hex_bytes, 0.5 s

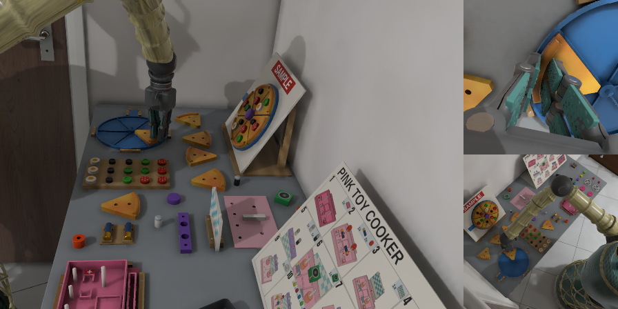R -157 649 1218, 0 100 0, -93 0 36, 13. Camera 683, 6 50 86, 99 -11 0

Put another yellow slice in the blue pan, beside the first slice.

8027FE7DC800800801BF0
